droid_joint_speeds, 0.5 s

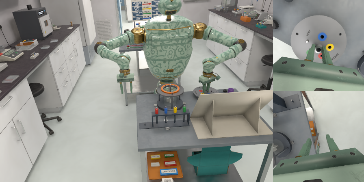R joints 80 69 -79 112 102 -93 71, 480 -348 146, 20 0 -98, 0 -100 0, 50. L joints 75 55 -96 123 92 -93 121, 369 230 43, 0 1 -100, 37 -93 -1, 23. Torso joints 310. Base. Camera 1685 -284 821, -87 0 -49, 4 100 -7

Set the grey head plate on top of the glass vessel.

[0.00, 0.00, 0.00, 0.00, 0.00, 0.00, 0.00, 0.55, 0.12, 0.04, 0.03, 0.10, 0.17, -0.11, -0.01, 1.00, 0.000, 0.000, 0.000, 0.000]
